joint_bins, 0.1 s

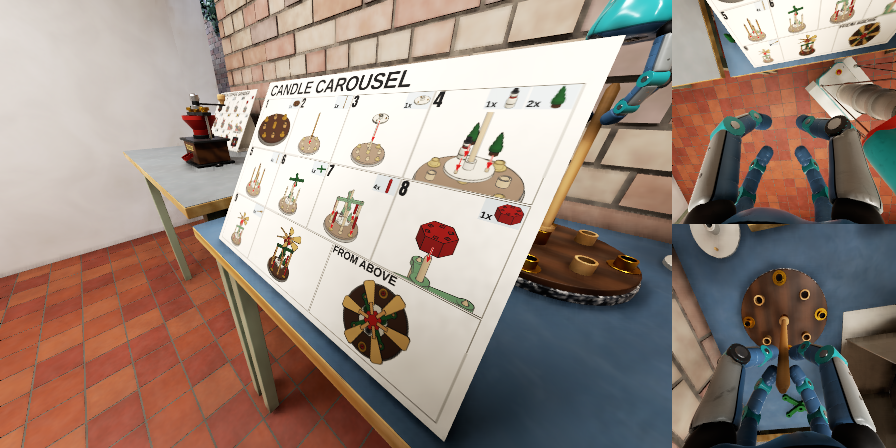R joints 88 58 -66 83 -84 99 135, 531 -273 998, 0 -1 -100, -1 100 -1, 20, tips 0 -17 122, 16 0 122, 0 16 122, -17 0 122. L joints 97 80 -51 131 -64 101 -13, 327 251 1097, 17 0 -99, 0 -100 0, 40, tips 0 27 123, 27 0 123, 0 -27 123, -27 0 123. Torso joints 383. Base. Head 8 27. Camera 168 13 1003, 88 13 -46, 14 -99 0

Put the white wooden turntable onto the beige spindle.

128 128 128 128 128 128 128 51 128 128 128 128 128 128 128 128 128 128 128 128 128 128 128 128 128 128 128 81 128 128 128 128 128 128 128 128 128 128 128 128 128 128 128 128 128 128
